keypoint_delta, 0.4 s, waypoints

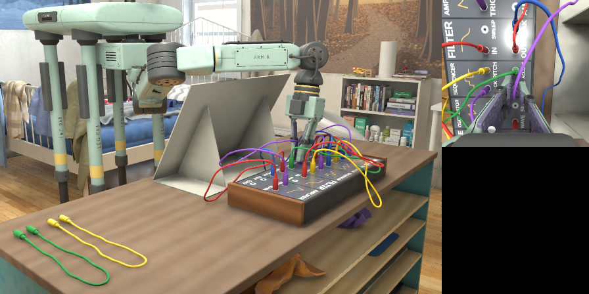R 197 287 1072, -11 98 -13, -75 0 66, 12. Base. Camera 368, 0 24 97, 100 0 0

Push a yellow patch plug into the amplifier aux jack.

R500505499514500488486500513 B500500500
